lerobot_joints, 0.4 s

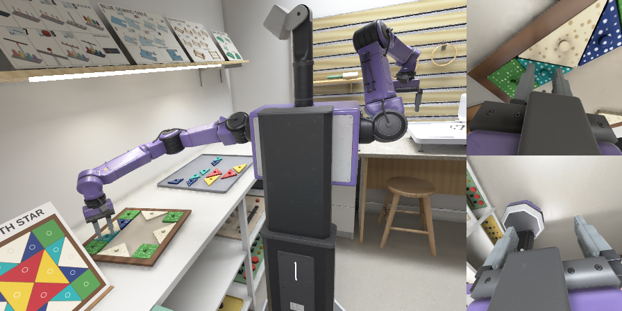R joints 162 -13 -27 98 45 -86 -5, 474 -346 323, 0 0 -100, 0 -100 0, 94. L joints 129 101 -120 59 120 -95 -73, -294 679 34, 0 0 -100, 83 -56 0, 32. Torso joints 709. Base. Camera -834 -142 564, 86 41 -32, 40 -91 -11
{"right_j1.pos": 161.8, "right_j2.pos": -12.9, "right_j3.pos": -26.8, "right_j4.pos": 97.8, "right_j5.pos": 45.2, "right_j6.pos": -85.6, "right_j7.pos": -4.5, "right_grip.pos": 100, "left_j1.pos": 128.8, "left_j2.pos": 100.7, "left_j3.pos": -119.7, "left_j4.pos": 58.6, "left_j5.pos": 119.7, "left_j6.pos": -94.5, "left_j7.pos": -72.9, "left_grip.pos": 34, "t1.pos": 709.3, "forward.pos": 0.0, "left.pos": 0.0, "turn_left.pos": 0.0}

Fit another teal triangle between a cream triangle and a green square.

{"right_j1.pos": 161.7, "right_j2.pos": -12.8, "right_j3.pos": -26.8, "right_j4.pos": 97.7, "right_j5.pos": 45.2, "right_j6.pos": -85.6, "right_j7.pos": -4.5, "right_grip.pos": 100, "left_j1.pos": 131.6, "left_j2.pos": 84.5, "left_j3.pos": -116.0, "left_j4.pos": 75.6, "left_j5.pos": 109.1, "left_j6.pos": -90.3, "left_j7.pos": -77.2, "left_grip.pos": 34, "t1.pos": 709.4, "forward.pos": -0.1, "left.pos": 0.0, "turn_left.pos": 0.0}
